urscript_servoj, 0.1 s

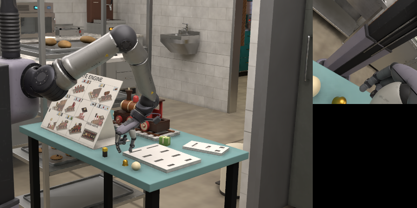R joints 148 44 -16 111 -24 -64 -155, 287 -312 60, 0 0 -100, -79 61 0, 16, tips 13 20 105, 13 59 105, 5 37 63, -8 34 55. Torso joints 829. Base. Camera -1095 -1258 615, 84 50 -22, 51 -86 2
servoj([2.5836, 0.7657, -0.2732, 1.9347, -0.4105, -1.1134, -2.7095])
rq_move(206)
set_thumb([0.013, 0.020, 0.105])
set_index([0.013, 0.059, 0.105])
set_middle([0.005, 0.037, 0.063])
set_ring([-0.008, 0.034, 0.055])
set_torso([0.829])
set_base([0.000, 0.000, 0.0000])

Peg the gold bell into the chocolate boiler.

servoj([2.5611, 0.7646, -0.2638, 1.9365, -0.4248, -1.0952, -2.7115])
rq_move(205)
set_thumb([0.013, 0.019, 0.105])
set_index([0.012, 0.059, 0.105])
set_middle([0.005, 0.036, 0.063])
set_ring([-0.008, 0.034, 0.056])
